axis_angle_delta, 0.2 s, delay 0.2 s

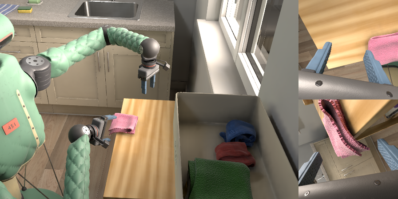R 428 246 27, 26 86 -44, -13 -42 -90, 102. L 544 446 152, 0 0 -100, -27 -96 0, 60. Camera 897 -750 933, -23 79 -56, 96 29 3

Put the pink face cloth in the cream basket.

right position: 1.2 3.6 -1.8; rotation: 0.51 -0.56 -0.65 0.1
left position: 0.0 0.0 0.0
